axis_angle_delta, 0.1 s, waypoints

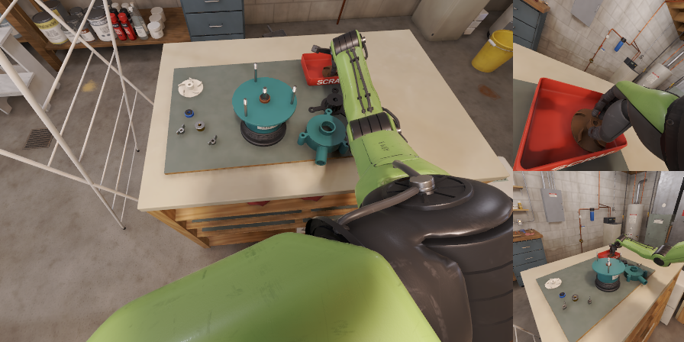R 633 -576 45, 14 -17 -97, 63 -74 22, 22, tips 16 25 125, 24 62 126, 6 63 125, -10 43 55. Base. Head -24 63. Camera 108 -26 586, 41 -18 -89, -40 -92 0

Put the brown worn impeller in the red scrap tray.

position: 0.0 0.0 1.9; rotation: -0.86 -0.11 -0.50 0.1; gripper: 3.3; thumb: -0.1 -0.5 -0.1; index: 0.0 1.0 -0.1; middle: 0.0 0.7 0.0; ring: 0.0 -0.2 0.4
base: 0.0 0.0 0.0
head: 0.5 -0.2
